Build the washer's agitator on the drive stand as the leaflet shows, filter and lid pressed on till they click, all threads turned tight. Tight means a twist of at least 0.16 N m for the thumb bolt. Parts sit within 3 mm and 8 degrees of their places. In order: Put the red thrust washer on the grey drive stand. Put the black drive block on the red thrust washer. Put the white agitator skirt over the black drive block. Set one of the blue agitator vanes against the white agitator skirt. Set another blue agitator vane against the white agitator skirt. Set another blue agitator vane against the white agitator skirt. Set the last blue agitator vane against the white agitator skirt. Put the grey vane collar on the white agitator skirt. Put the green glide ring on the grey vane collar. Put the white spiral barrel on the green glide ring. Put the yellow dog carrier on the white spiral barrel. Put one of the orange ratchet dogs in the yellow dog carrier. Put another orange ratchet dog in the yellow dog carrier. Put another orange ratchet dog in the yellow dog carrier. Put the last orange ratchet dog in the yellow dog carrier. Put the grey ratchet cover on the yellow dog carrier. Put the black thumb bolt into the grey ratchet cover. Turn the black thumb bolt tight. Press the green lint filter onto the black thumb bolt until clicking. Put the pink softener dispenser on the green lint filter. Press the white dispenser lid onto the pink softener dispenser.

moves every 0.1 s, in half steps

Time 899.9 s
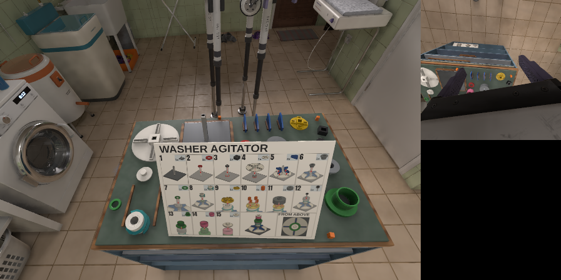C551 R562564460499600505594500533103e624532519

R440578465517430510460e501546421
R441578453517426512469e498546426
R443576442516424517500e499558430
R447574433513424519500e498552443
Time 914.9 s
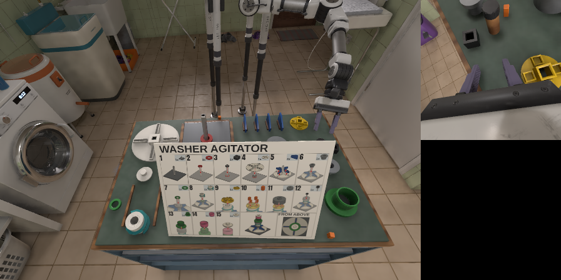C551 R604650377475571435407500536047e631582501

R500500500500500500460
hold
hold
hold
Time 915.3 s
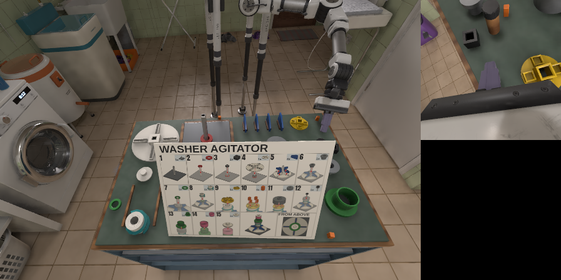C551 R604650377475571435407500536000e631582501

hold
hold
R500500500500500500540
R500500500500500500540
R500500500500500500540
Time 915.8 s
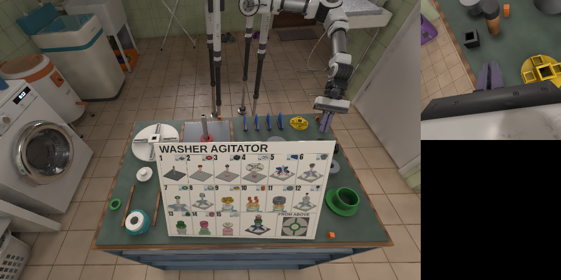C551 R605650377475571435407500536012e631582501

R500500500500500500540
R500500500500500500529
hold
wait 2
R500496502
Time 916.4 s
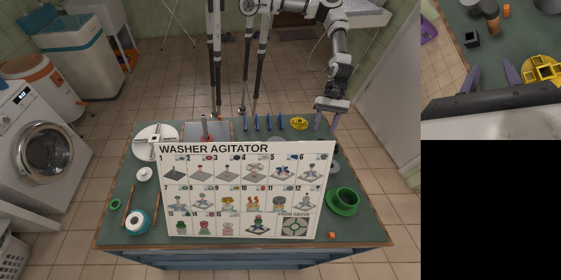C551 R605650377475571435407500536048e631582501

R502492508
R506484515
R508474525498500500500
R512466534
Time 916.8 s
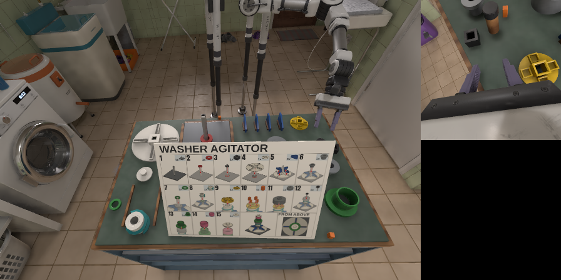C551 R605647379475571434407500536048e633579504

R513460544
R516456556500496500500
R521452567500490500500
R517464560500480500500
